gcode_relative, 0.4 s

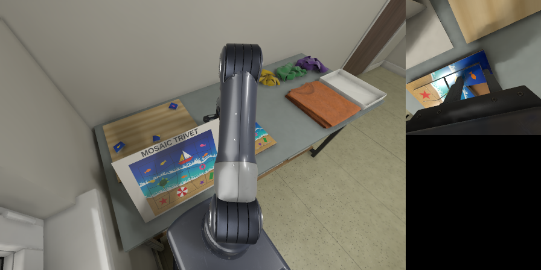R 459 -246 836, 0 -1 -100, 99 -11 0, 49. Base. Head -29 53. Camera 6 117 1590, 53 -29 -80, -48 -88 0

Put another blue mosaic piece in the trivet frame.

G91 G1 X0.1 Y0.5 Z11.8 A0.0 B0.0 C0.0 S48.3
